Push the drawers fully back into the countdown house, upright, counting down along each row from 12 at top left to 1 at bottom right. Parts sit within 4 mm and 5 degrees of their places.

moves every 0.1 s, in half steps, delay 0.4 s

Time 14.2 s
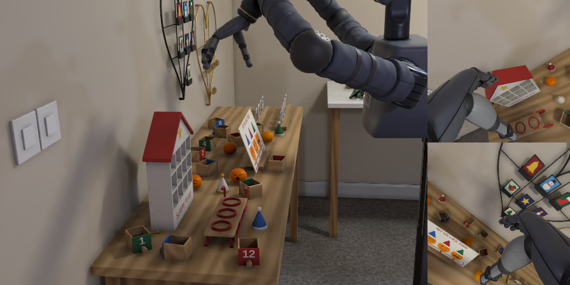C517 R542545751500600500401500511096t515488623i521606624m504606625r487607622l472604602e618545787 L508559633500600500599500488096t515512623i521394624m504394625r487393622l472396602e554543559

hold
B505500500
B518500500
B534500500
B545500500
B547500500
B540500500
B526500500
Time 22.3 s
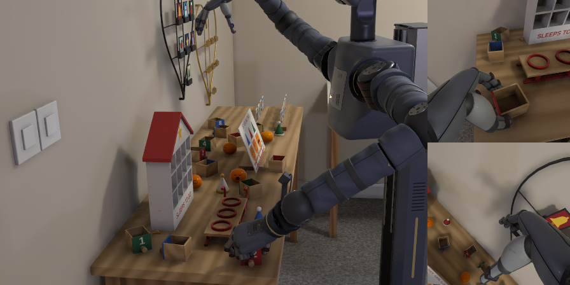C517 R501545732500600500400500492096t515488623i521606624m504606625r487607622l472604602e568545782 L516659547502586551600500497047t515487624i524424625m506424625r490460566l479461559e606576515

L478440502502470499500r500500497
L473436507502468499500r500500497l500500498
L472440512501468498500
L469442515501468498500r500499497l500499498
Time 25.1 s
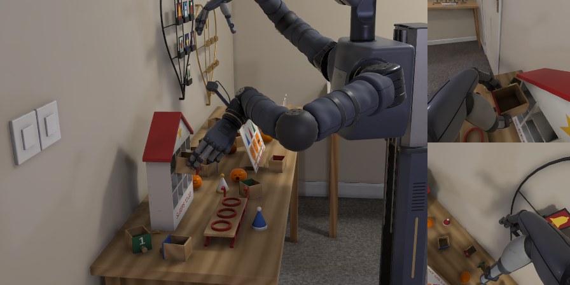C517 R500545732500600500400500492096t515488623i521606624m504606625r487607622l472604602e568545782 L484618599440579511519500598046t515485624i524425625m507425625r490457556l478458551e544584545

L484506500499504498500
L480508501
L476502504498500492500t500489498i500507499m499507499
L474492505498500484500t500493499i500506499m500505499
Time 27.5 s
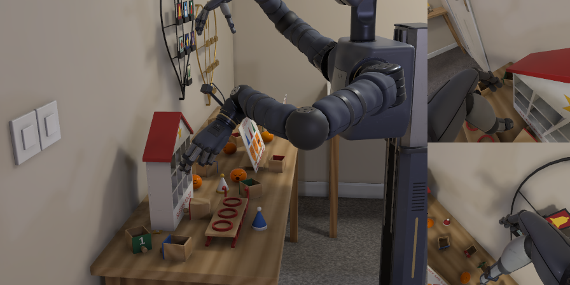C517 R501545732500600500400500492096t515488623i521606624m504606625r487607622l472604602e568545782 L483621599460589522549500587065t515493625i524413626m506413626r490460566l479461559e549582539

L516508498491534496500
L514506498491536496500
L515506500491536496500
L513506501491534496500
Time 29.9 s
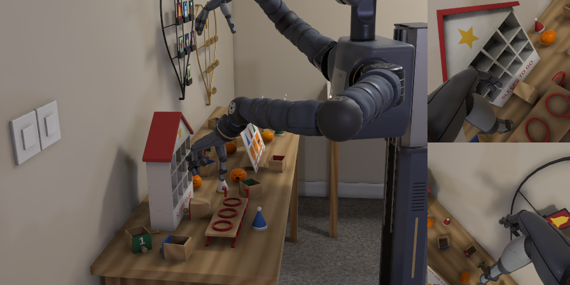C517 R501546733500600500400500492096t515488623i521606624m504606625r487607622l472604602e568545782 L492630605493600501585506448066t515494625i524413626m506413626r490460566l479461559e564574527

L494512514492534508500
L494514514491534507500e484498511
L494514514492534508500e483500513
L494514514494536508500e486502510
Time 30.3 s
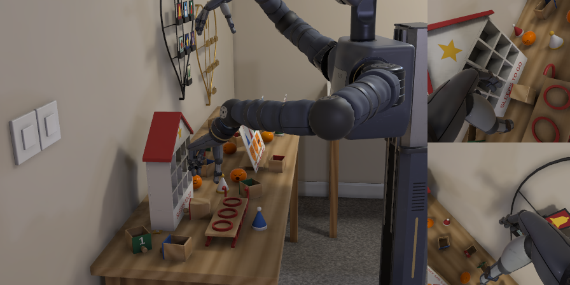C517 R501545732500600500400500492096t515488623i521606624m504606625r487607622l472604602e568545782 L490632608489599495566503425066t515494625i524413626m506413626r490460566l479461559e560574529

L495516514494536508500
L493516510494536510500
L495518512496536509500
L497518511497534511500
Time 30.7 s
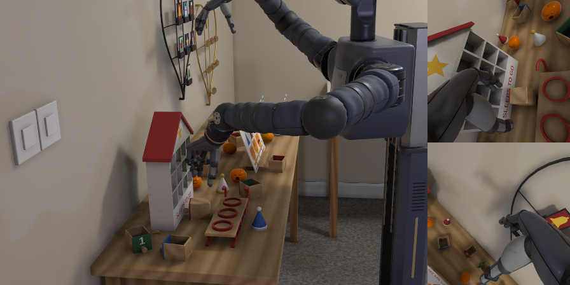C517 R501545732500600500400500492096t515488623i521606624m504606625r487607622l472604602e568545782 L488634611482598492547502412066t515494625i524413626m506413626r490460566l479461559e557574532

L497520511497536511500
L497524511499534511500
L495530512500522506500
L497530511499512504500
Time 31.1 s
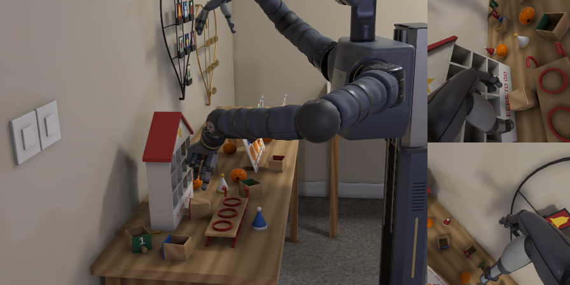C517 R501545732500600500400500492096t515488623i521606624m504606625r487607622l472604602e568545782 L486639614473596495518501402066t515494625i524413626m506413626r490460566l479461559e554577534

L498518507
hold
hold
L503516497500502500500t500499500m500502500
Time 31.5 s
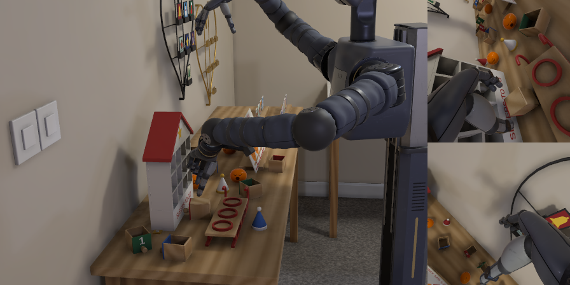C517 R500545732500600500400500492096t515488623i521606624m504606625r487607622l472604602e568545782 L485644617466594501498500400066t515494625i524413626m506413626r490460566l479461559e552582536

L504534493500504500500t500495500i500503500m500505500
L503540495
L499536498m500505500e497512505
L500530500t500496500i500503500m500505500e497510505
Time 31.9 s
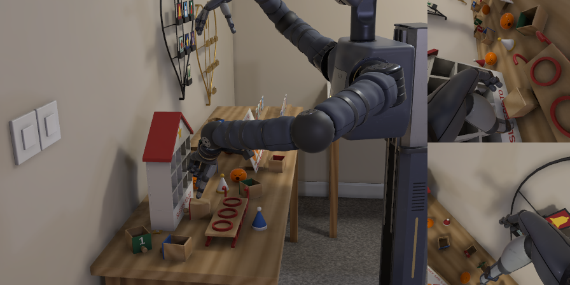C517 R501545732500600500400500492096t515488623i521606624m504606625r487607622l472604602e568545782 L485646617465594501496500400066t515494625i524413626m506413626r490460566l479461559e551583537

L500518500t500496500i500504500m500506500e499504502
L501508502t500496500m500506500
Lt500496500i500504500m500506500
Lt500496500i500505500m500506500
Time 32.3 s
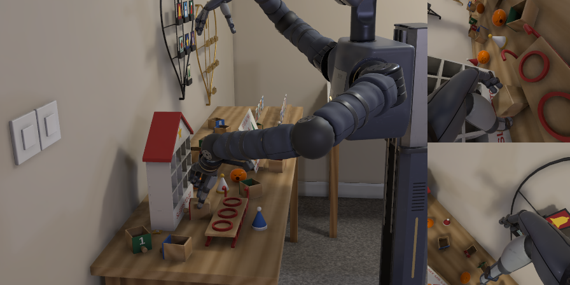C517 R500546732500600500400500492096t515488623i521606624m504606625r487607622l472604602e568545782 L485654616466594502495500400058t515490625i524416626m506419626r490460566l479461559e551587538

Lt500496500i500506500m500506500
Lt500496500i500506500m500506500
Lt500496500i500507500m500506500
Lt500495500i500507500m500506500
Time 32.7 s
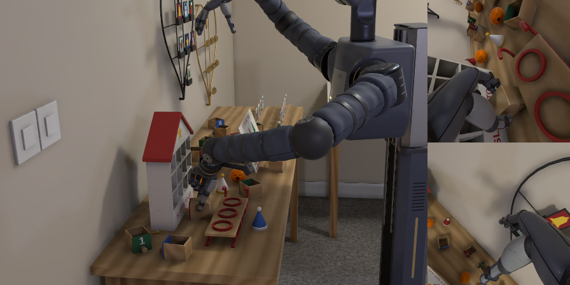C517 R501545732500600500400500492096t515488623i521606624m504606625r487607622l472604602e568545782 L485656617465594502495500400047t515485625i524420626m506426626r490460566l479461559e551587538

Lt500495500i500507500m500506500
L500496500t499495499i500507499m500506499
L501480498t500500499i500502499m500506499
L503456497t500501500m500506500
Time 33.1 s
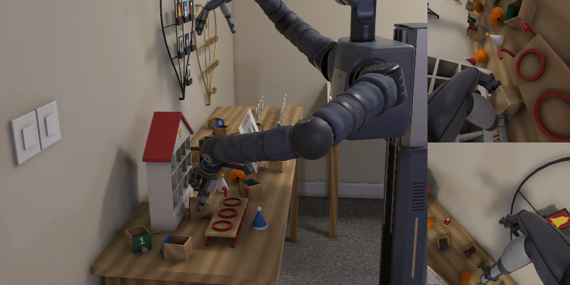C517 R500545732500600500400500492096t515488623i521606624m504606625r487607622l472604602e568545782 L485656617465594502495500400036t516481625i524428626m506433626r490460566l479461559e551587538

L506428492m500505500
L512410482m500505500
L520408467m500506500
L528418451m500506500e544462463
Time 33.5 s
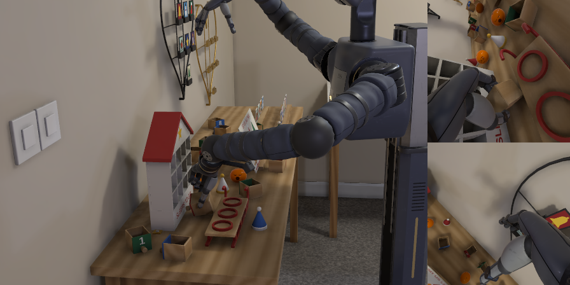C517 R500546732500600500400500492096t515488623i521606624m504606625r487607622l472604602e568545782 L486653616466594502495500400026t515478624i524435625m506440625r490460566l479461559e551587538

L533438433t500494499m500501499e559468457
L537458417t500487497i499504499m500503497r500500498l500499499
L535480407t501481496i499507499m499505496r500500497l501500497
L532498404499498498500t501484496i499508498m499507496
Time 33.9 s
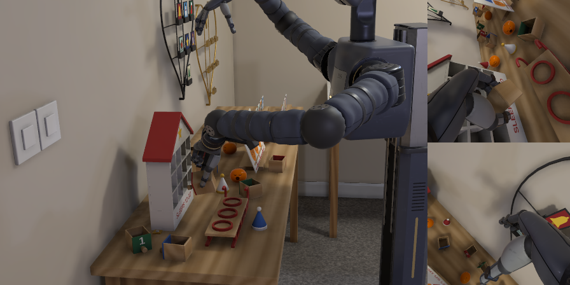C517 R500546733500600500400500492096t515488623i521606624m504606625r487607622l472604602e568545782 L488637612465594502495500400026t515480625i524433625m506445626r490460566l479461559e556580533

L527514403497494497500t501488497r500500497l501500497
L521524403493490496500t501488497m500507497r500500497l500500497
L517532406490488494500i500502500
L519542410490486494500t501487496m500508497r500500497l500500498
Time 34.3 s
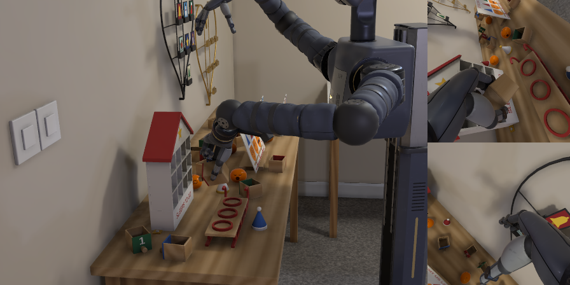C517 R501545732500600500400500492096t515488623i521606624m504606625r487607622l472604602e568545782 L497627593465594502495500400011t516469623i523438624m506449624r490460564l479461558e571575523

L522550415493484498500i500502500l500499498
L528556420498484501500
L534564428507482504500m498509496r500499497l500499498
L540568441512482507500
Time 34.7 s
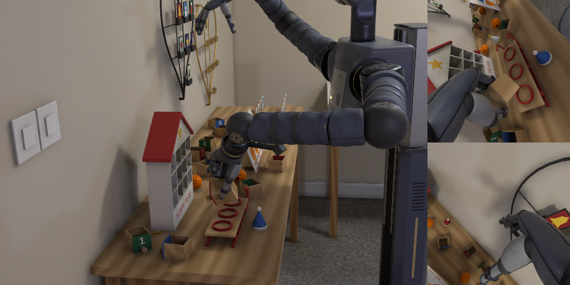C517 R501545732500600500400500492096t515488623i521606624m504606625r487607622l472604602e568545782 L501632574468595496501496400009t516468623i523441623m506449624r490460561l479461555e584576518

L535562461508486506500
L524548481503492503500
L511532495500496500500t500486496r499499499l500499499
L501520504
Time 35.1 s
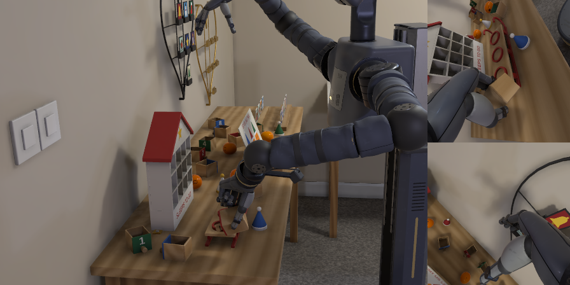C517 R501545732500600500400500492096t515488623i521606624m504606625r487607622l472604602e568545782 L508646555468594492516497401009t516469623i523441624m506449624r490459558l479460552e596577516

hold
Li500500501r500498499l500499500
hold
hold
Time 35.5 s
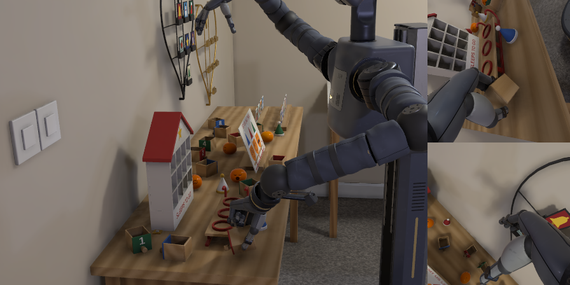C517 R501545732500600500400500492096t515488623i521606624m504606625r487607622l472604602e568545782 L512655551467594492521500402009t516469623i523441624m506450624r490459556l478459551e601577515

L500474500501494502500
L500448500503488503500
L502436501506480507500
L502436501507470509500
L502440499507466509500
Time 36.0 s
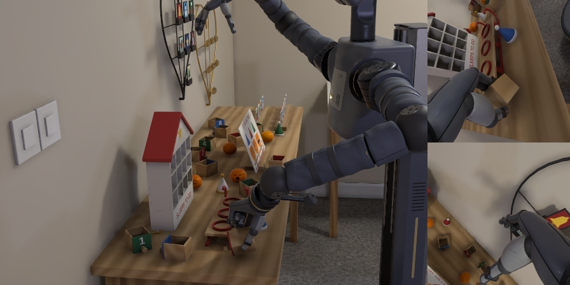C517 R501545732500600500400500492096t515488623i521606624m504606625r487607622l472604602e568545782 L512656551467594492522500402010t515469623i523440625m506450624r490457556l478458551e600578516

L502448499509464510500
L502460499507464510500
Re500500500 L502472499505464509500e534496503
L502484499505464511500
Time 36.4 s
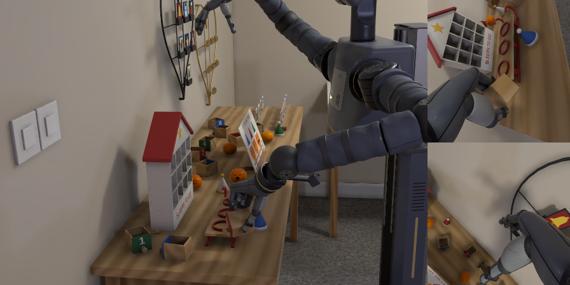C517 R501545732500600500400500492096t515488623i521606624m504606625r487607622l472604602e568545782 L512642551463592489539505408010t515469624i523440625m506450624r490457556l478458551e608574515

L502494499505466511500
L504508501505470509500t499485496i500502499
L502516501503472510500
L500524500503474510500
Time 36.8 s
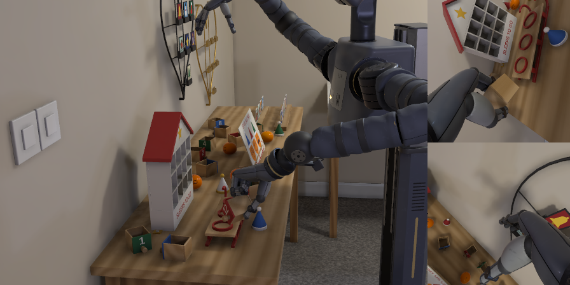C517 R501545732500600500400500492096t515488623i521606624m504606625r487607622l472604602e568545782 L513634551460590483561513422010t515469624i523440625m506450624r490457556l478458551e617571516

L500526500503474510500
L500534500500472508500
L500544500498470509500
L500550500499470511500
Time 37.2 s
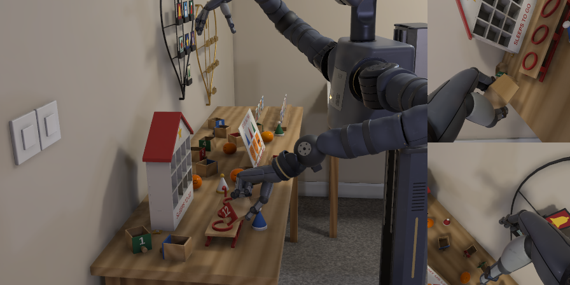C517 R501545732500600500400500492096t515488623i521606624m504606625r487607622l472604602e568545782 L513636551458588476576520438009t515469624i523441624m506449624r490457556l478458551e620571516

L498558501499468513500
L499562502499470513500
L499558502499480511500
L501544502499490504500
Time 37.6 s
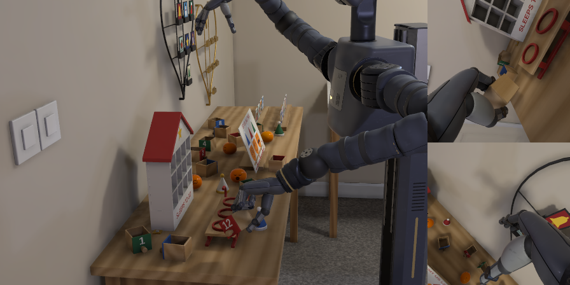C517 R501545732500600500400500492096t515488623i521606624m504606625r487607622l472604602e568545782 L514645551459585468586525455009t515469624i523441624m506449624r490457556l478458551e616574516

L500526500
L500510500
L500502500
hold
